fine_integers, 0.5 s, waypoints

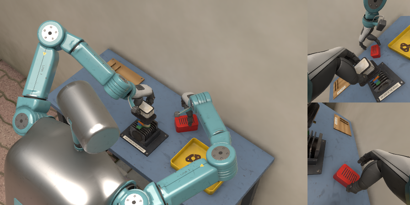R 608 -41 83, 0 0 -100, 63 78 0, 80, tips 15 -1 124, 21 94 126, 4 94 125. L 458 55 183, 1 -2 -100, -100 5 -1, 35, tips 16 -22 124, 21 -72 126, 4 -72 126. Base. Camera -411 -739 1680, 48 41 -78, 66 -75 1
60779,-4090,8326,-10525,-29597,2,8047,1469,-109,12407,2106,9434,12556,433,9442,12507,45780,5470,18282,21670,-22686,296,3514,1602,-2200,12418,2092,-7187,12552,437,-7243,12554,0,0,0

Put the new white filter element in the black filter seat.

60773,-4080,8324,-10524,-29599,2,8062,1548,-105,12400,2101,9423,12556,429,9421,12507,45444,5627,17294,22155,-22925,2109,2025,1902,-5700,11218,1994,-4837,11852,438,-5993,12154,2,-16,-5
